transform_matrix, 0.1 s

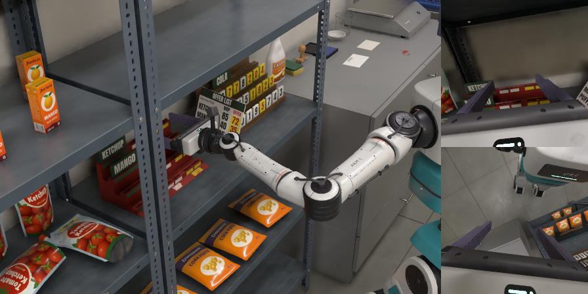R 334 -166 346, 0 0 -100, 0 100 0, 128. L 435 776 171, 84 54 -8, 54 -84 0, 116. Base. Camera -1036 1142 1040, 79 -30 -53, -37 -93 -3
right matrix: -1.000 0.000 -0.001 0.334 0.000 1.000 -0.001 -0.166 0.001 -0.001 -1.000 0.346; gripper: 0.128
left matrix: 0.068 0.542 0.838 0.435 0.046 -0.841 0.540 0.776 0.997 0.002 -0.082 0.171; gripper: 0.116
base: 0.000 0.000 0.000

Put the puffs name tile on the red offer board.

left matrix: 0.068 0.542 0.838 0.463 0.046 -0.841 0.540 0.735 0.997 0.002 -0.082 0.192
